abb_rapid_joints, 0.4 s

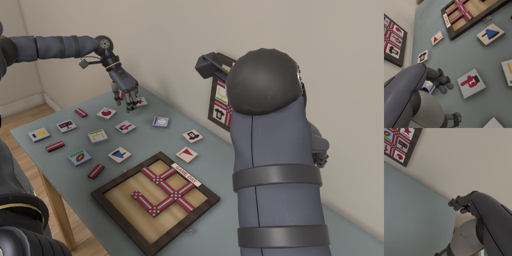R joints 119 71 -74 117 -89 98 -135, 436 -312 378, 0 0 -100, 100 0 0, 96, tips 15 -12 123, 21 106 124, 4 106 125, -13 107 122, -28 104 102. L joints 76 68 -82 78 122 -70 -73, 528 383 68, -1 0 -100, -26 97 0, 42, tips 15 -18 125, 24 -76 126, 6 -75 126, -10 -40 66, -21 -39 60. Torso joints 633. Camera 108 -479 721, 52 59 -62, 78 -62 7
T_ROB_R: MoveAbsJ [118.9,71.3,-74.2,116.9,-88.6,98.4,-134.7], vmax, fine, tool0;
T_ROB_R: g_MoveTo 96.0;
T_ROB_R: Set_thumb [15.0,-12.1,123.1];
T_ROB_R: Set_index [21.1,105.7,124.2];
T_ROB_R: Set_middle [4.0,106.3,125.3];
T_ROB_R: Set_ring [-12.5,106.7,121.6];
T_ROB_R: Set_little [-28.1,104.4,102.2];
T_ROB_L: MoveAbsJ [75.7,67.7,-82.3,77.9,121.6,-70.1,-73.4], vmax, fine, tool0;
T_ROB_L: g_MoveTo 42.3;
T_ROB_L: Set_thumb [14.8,-18.2,124.8];
T_ROB_L: Set_index [23.8,-75.5,125.7];
T_ROB_L: Set_middle [6.4,-75.5,125.6];
T_ROB_L: Set_ring [-10.2,-39.7,65.7];
T_ROB_L: Set_little [-21.2,-39.2,59.5];
Set_torso [632.5];

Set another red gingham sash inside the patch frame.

T_ROB_R: MoveAbsJ [118.7,71.5,-74.3,117.1,-88.8,98.2,-134.6], vmax, fine, tool0;
T_ROB_R: Set_thumb [14.9,-12.0,123.1];
T_ROB_L: MoveAbsJ [75.1,68.1,-81.7,61.8,120.4,-62.6,-63.4], vmax, fine, tool0;
T_ROB_L: g_MoveTo 42.6;
T_ROB_L: Set_thumb [14.8,-18.4,124.8];
T_ROB_L: Set_index [23.7,-75.6,125.7];
T_ROB_L: Set_middle [6.4,-75.0,125.6];
T_ROB_L: Set_ring [-10.3,-39.7,65.1];
T_ROB_L: Set_little [-21.0,-38.7,59.3];
Set_torso [634.4];
